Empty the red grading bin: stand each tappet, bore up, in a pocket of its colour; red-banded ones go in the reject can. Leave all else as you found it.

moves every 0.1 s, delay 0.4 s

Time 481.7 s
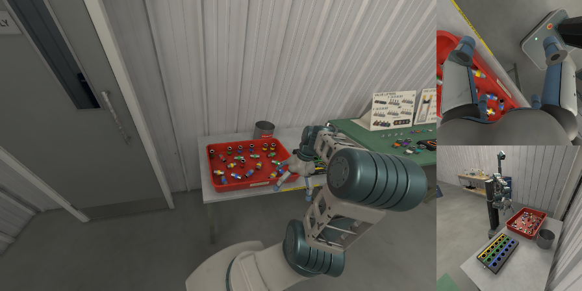C539 R590641355500600500408500460160t500407658i593500658m500593658r407500658e571553289

hold
R500497500
R500490500e500491500
R500482500e500482500
R500477500e500477500
R500479500e500478500
R500484500e500482501
Re500490501
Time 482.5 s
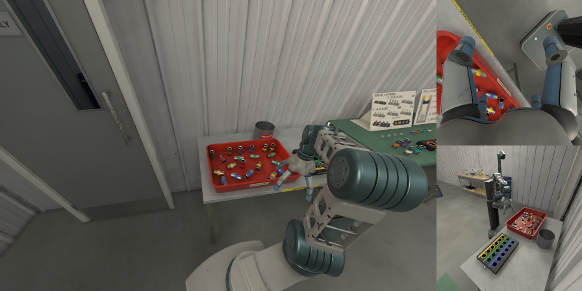C539 R590641355500600500408500460160t500407658i593500658m500593658r407500658e571554289

hold
hold
hold
hold
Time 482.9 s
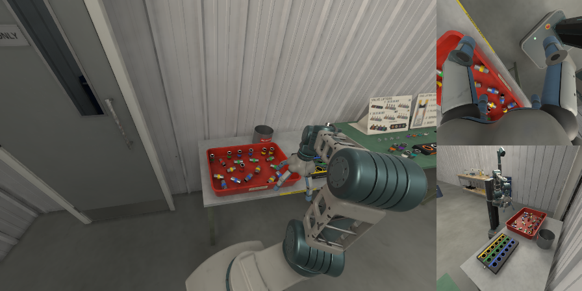C539 R591641355500600500408500460160t500407658i593500658m500593658r407500658e571554289

hold
B500500498
B500500493
B500500485
B500500476
B500500469
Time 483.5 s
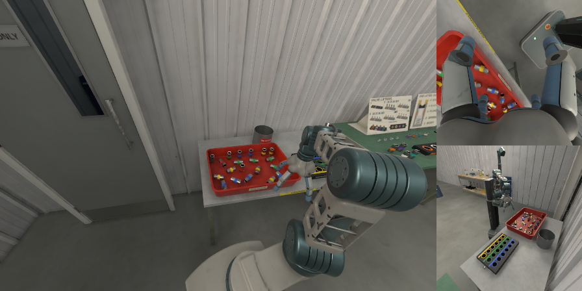C539 R591642355500600500408500460160t500407658i593500658m500593658r407500658e571553289

B500500462
B500500456
R501500499 B500500450
B500500444
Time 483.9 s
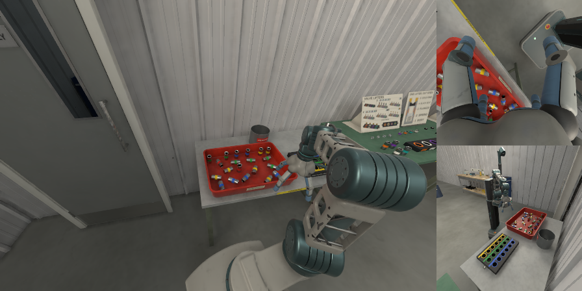C539 R591641355500600500408500460160t500407658i593500658m500593658r407500658e571553289

B500500439
B500500434
B500500430
B500500425
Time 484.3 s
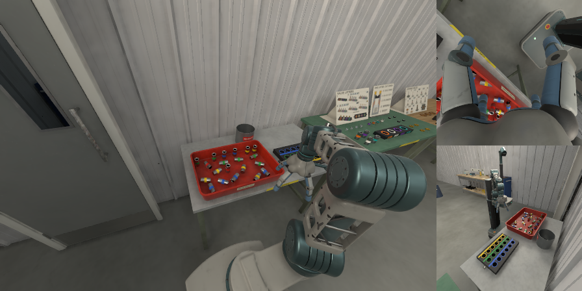C539 R591642355500600500408500460160t500407658i593500658m500593658r407500658e571553289

B500500422
B500500419
B500500418
B500500416
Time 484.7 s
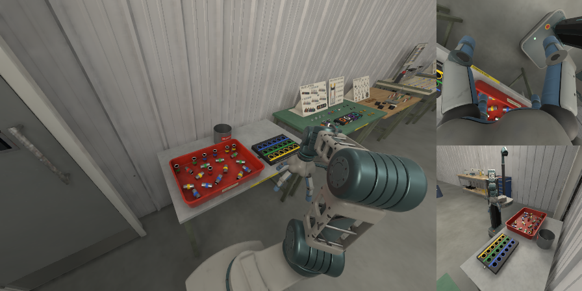C539 R591642355500600500408500460160t500407658i593500658m500593658r407500658e571553289

B500500416
B500500416
B500500417
B500500418
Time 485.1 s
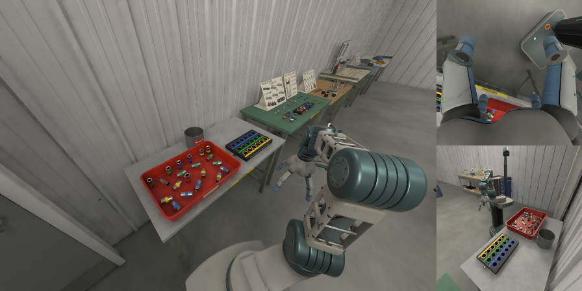C539 R591642355500600500408500460160t500407658i593500658m500593658r407500658e571553289

B500500420
B500500423
B500500427
B500500431
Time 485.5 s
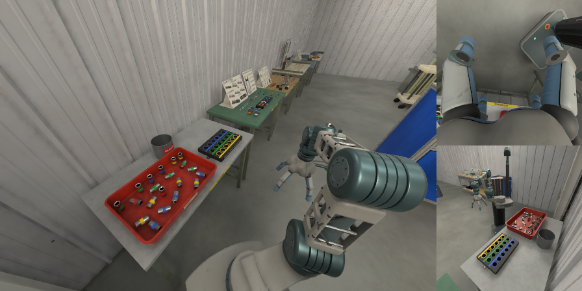C539 R591642355500600500408500460160t500407658i593500658m500593658r407500658e571553289

B500500436
B500500442
B500500448
B500500453
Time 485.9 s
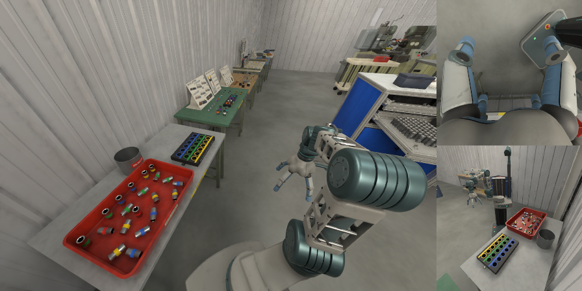C539 R591642355500600500408500460160t500407658i593500658m500593658r407500658e571553289

B500500459
B500500467
R499500501 B500500474
B500500481
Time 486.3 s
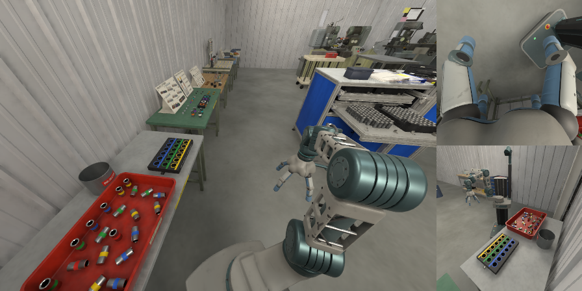C539 R591642355500600500408500460160t500407658i593500658m500593658r407500658e571553289

B500500489
hold
B506500500
B515500500
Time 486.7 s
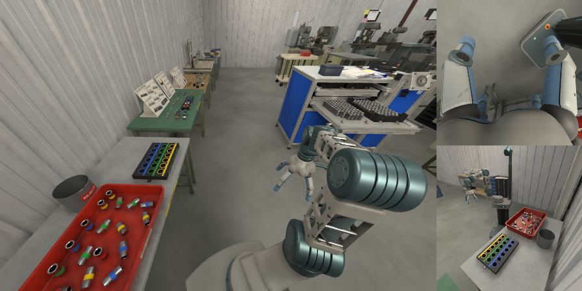C539 R591642355500600500408500460160t500407658i593500658m500593658r407500658e571553289

B525500500
B534500501
B543500501
R499500501 B551500500
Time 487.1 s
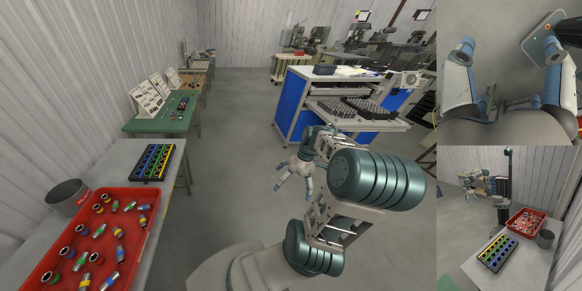C538 R590641355500600500408500460160t500407658i593500658m500593658r407500658e571553290

B557500500
B562500500
B566500500
B568500500
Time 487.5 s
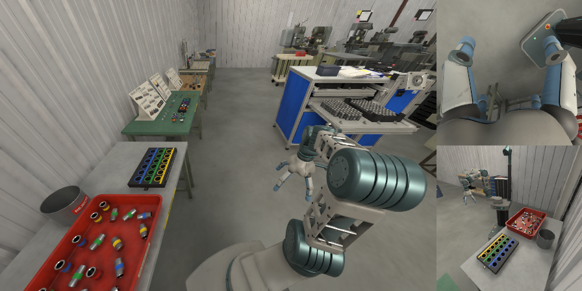C539 R590641355500600500408500460160t500407658i593500658m500593658r407500658e571553290

B569500500
B568500500
B565500500
B560500500
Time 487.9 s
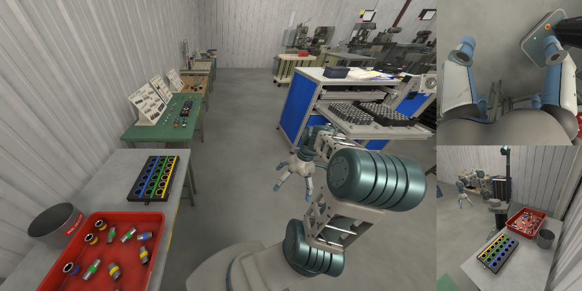C539 R590641355500600500408500460160t500407658i593500658m500593658r407500658e571553289

B555500500
B549500500
B541500500
B532500500
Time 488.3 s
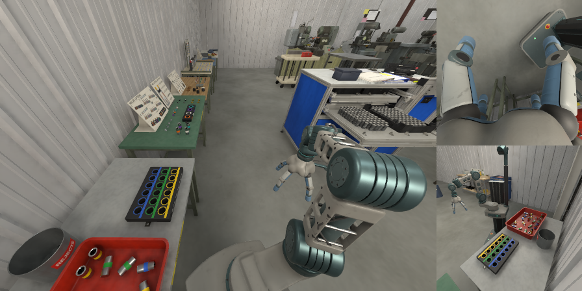C539 R590642355500600500408500460160t500407658i593500658m500593658r407500658e571553289

B523500500
B513500500
B504500502
B499500509
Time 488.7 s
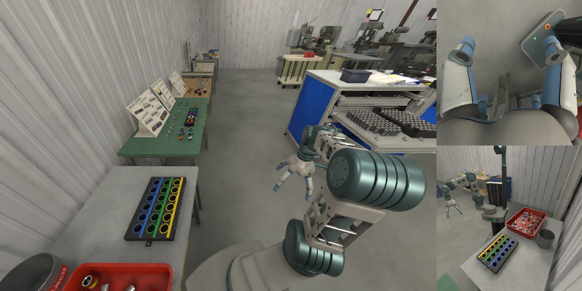C539 R591642355500600500408500460160t500407658i593500658m500593658r407500658e571553289

B499500521
R499500501 B500500533
B500500543
B500500552
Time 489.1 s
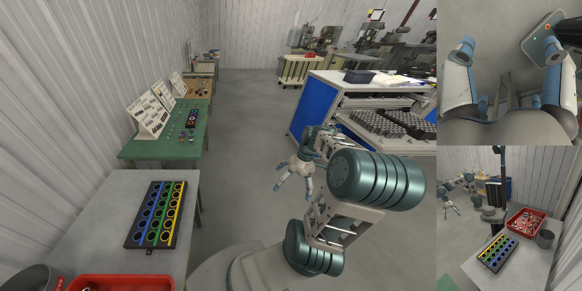C539 R591642355500600500408500460160t500407658i593500658m500593658r407500658e571553289

B500500560
R499500501 B500500567
B500500573
B500500577
